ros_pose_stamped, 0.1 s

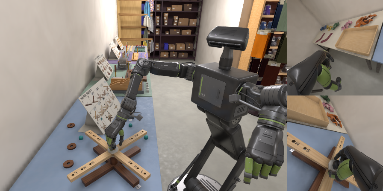R 622 -103 141, 0 0 -100, 96 30 0, 25, tips 18 19 124, 15 74 125, 6 43 74, -10 40 66, -21 39 59. L 442 439 373, 0 -1 -100, -90 -43 0, 38, tips 15 -11 114, 15 -83 115, 6 -43 74, -10 -40 66, -21 -39 59. Base. Camera 880 614 772, -46 -79 -42, -87 50 1
right_pose: {position: {x: 0.6225, y: -0.1026, z: 0.1409}, orientation: {x: -0.594, y: -0.805, z: -0.001, w: 0.000}}
right_gripper: {position: 0.0247}
right_thumb: {thumb_x: 0.0181, thumb_y: 0.0191, thumb_z: 0.1240}
right_index: {index_x: 0.0149, index_y: 0.0744, index_z: 0.1253}
right_middle: {middle_x: 0.0064, middle_y: 0.0432, middle_z: 0.0743}
right_ring: {ring_x: -0.0101, ring_y: 0.0403, ring_z: 0.0656}
right_little: {little_x: -0.0213, little_y: 0.0390, little_z: 0.0592}
left_pose: {position: {x: 0.4420, y: 0.4389, z: 0.3727}, orientation: {x: 0.846, y: -0.532, z: 0.002, w: 0.002}}
left_gripper: {position: 0.0375}
left_thumb: {thumb_x: 0.0150, thumb_y: -0.0107, thumb_z: 0.1139}
left_index: {index_x: 0.0149, index_y: -0.0831, index_z: 0.1150}
left_middle: {middle_x: 0.0061, middle_y: -0.0434, middle_z: 0.0739}
left_ring: {ring_x: -0.0099, ring_y: -0.0404, ring_z: 0.0660}
left_little: {little_x: -0.0212, little_y: -0.0393, little_z: 0.0595}
base: {forward: 0.0000, left: 0.0000, turn_left: 0.000}

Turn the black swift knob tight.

right_pose: {position: {x: 0.6164, y: -0.1144, z: 0.1409}, orientation: {x: -0.593, y: -0.805, z: -0.001, w: 0.001}}
right_gripper: {position: 0.0235}
right_thumb: {thumb_x: 0.0169, thumb_y: 0.0198, thumb_z: 0.1246}
right_index: {index_x: 0.0147, index_y: 0.0737, index_z: 0.1252}
right_middle: {middle_x: 0.0063, middle_y: 0.0432, middle_z: 0.0739}
right_ring: {ring_x: -0.0101, ring_y: 0.0404, ring_z: 0.0652}
right_little: {little_x: -0.0214, little_y: 0.0392, little_z: 0.0590}
left_pose: {position: {x: 0.4412, y: 0.4387, z: 0.3731}, orientation: {x: 0.846, y: -0.533, z: 0.002, w: 0.002}}
left_gripper: {position: 0.0381}
left_thumb: {thumb_x: 0.0147, thumb_y: -0.0109, thumb_z: 0.1139}
left_index: {index_x: 0.0149, index_y: -0.0830, index_z: 0.1155}
left_middle: {middle_x: 0.0061, middle_y: -0.0433, middle_z: 0.0733}
left_ring: {ring_x: -0.0099, ring_y: -0.0396, ring_z: 0.0662}
left_little: {little_x: -0.0210, little_y: -0.0394, little_z: 0.0595}
base: {forward: 0.0001, left: 0.0003, turn_left: 0.001}
